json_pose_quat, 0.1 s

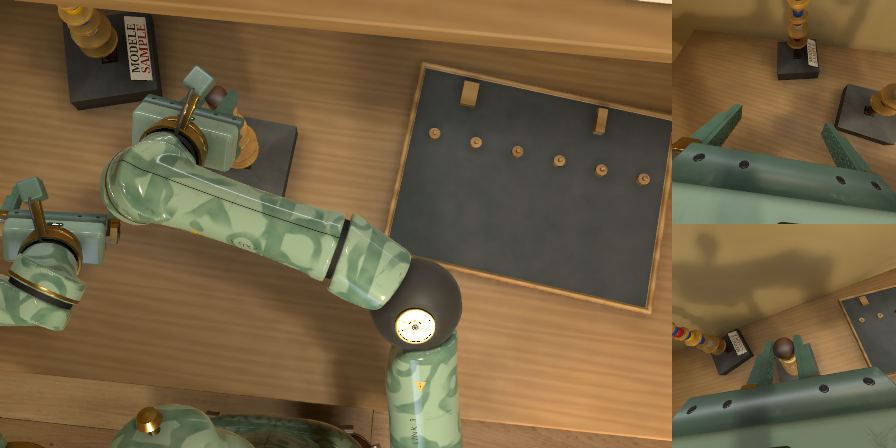R 627 54 312, 70 -12 -70, -17 -99 0, 26. L 504 249 217, 64 24 -73, 8 -97 -24, 110. Base. Camera 323 -120 1154, 19 2 -98, 10 -100 0
{"right": {"position": [0.627, 0.054, 0.312], "rotation": [0.033, 0.919, -0.076, 0.385], "gripper": 0.026}, "left": {"position": [0.504, 0.249, 0.217], "rotation": [0.129, -0.931, 0.004, -0.343], "gripper": 0.110}, "base": [0.000, 0.000, 0.000]}

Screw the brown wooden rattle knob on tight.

{"right": {"position": [0.626, 0.054, 0.313], "rotation": [0.033, 0.919, -0.086, 0.383], "gripper": 0.041}, "left": {"position": [0.504, 0.248, 0.218], "rotation": [0.129, -0.930, 0.004, -0.343]}}
